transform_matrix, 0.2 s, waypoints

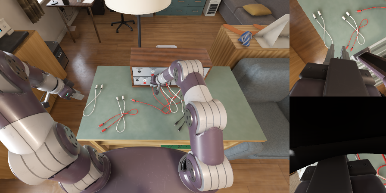R 635 -58 52, 40 32 -86, -1 -93 -36, 10. L 415 337 236, 29 -25 -92, -65 -76 0, 24. Base. Head 0 55. Camera 37 1 784, 56 0 -83, 0 -100 0
right matrix: 0.915 -0.013 0.403 0.635 -0.155 -0.933 0.324 -0.058 0.372 -0.359 -0.856 0.052; gripper: 0.010
left matrix: 0.700 -0.652 0.291 0.415 -0.603 -0.758 -0.248 0.337 0.382 -0.002 -0.924 0.236; gripper: 0.024
base: 0.000 0.000 0.000
head: -0.001 0.961

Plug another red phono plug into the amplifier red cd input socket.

right matrix: 0.909 -0.014 0.416 0.645 -0.160 -0.934 0.320 -0.058 0.384 -0.358 -0.851 0.051; gripper: 0.000
left matrix: 0.700 -0.652 0.289 0.417 -0.603 -0.758 -0.249 0.337 0.382 0.000 -0.924 0.235
